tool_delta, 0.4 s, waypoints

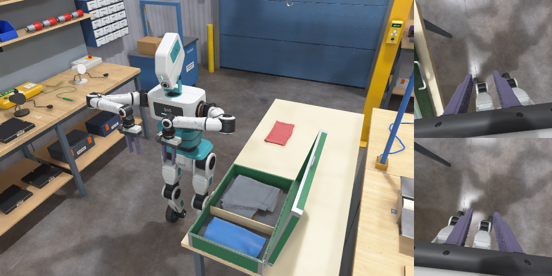R -467 1068 1435, 4 99 -9, -89 7 45, 45. L -255 1067 1329, -10 99 -2, -90 -8 44, 45. Base. Camera 1319, -2 57 82, 100 4 0

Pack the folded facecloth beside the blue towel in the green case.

R499500500500500500500 L499500499500500500500 B383500500
